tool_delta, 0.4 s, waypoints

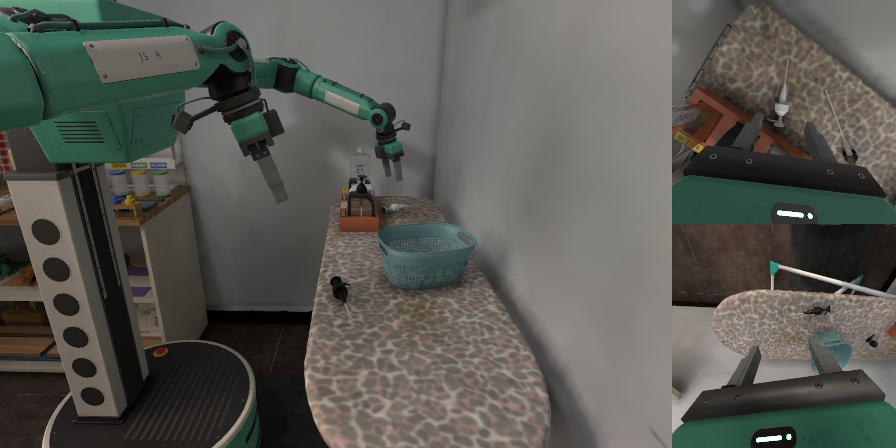R -96 165 616, 33 94 7, -21 0 98, 71. L 196 321 1339, 23 97 11, 40 1 -92, 62. Base. Camera 1170, 0 35 94, 100 1 0

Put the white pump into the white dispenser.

R500500500500500500500 L496496558500504496500 B500500500
